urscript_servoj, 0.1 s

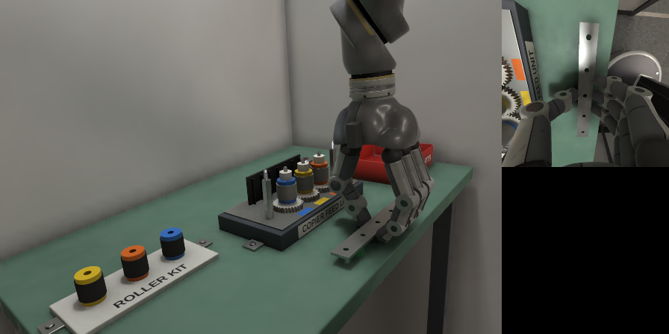R joints -24 34 -45 119 20 50 113, 496 -112 25, -5 -1 -100, -98 -21 5, 23, tips 0 -24 176, 30 22 178, 0 22 178, -30 22 178. Torso joints 686. Camera 180 319 276, 79 -54 -30, -58 -81 -9
servoj([-0.4212, 0.6007, -0.7802, 2.0748, 0.3468, 0.8747, 1.9689])
rq_move(217)
set_thumb([0.000, -0.024, 0.176])
set_index([0.030, 0.022, 0.178])
set_middle([0.000, 0.022, 0.178])
set_ring([-0.030, 0.022, 0.178])
set_torso([0.686])

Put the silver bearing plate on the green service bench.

servoj([-0.4214, 0.6016, -0.7802, 2.0739, 0.3463, 0.8760, 1.9695])
rq_move(208)
set_thumb([0.000, -0.027, 0.176])
set_index([0.030, 0.025, 0.178])
set_middle([0.000, 0.025, 0.178])
set_ring([-0.030, 0.025, 0.178])
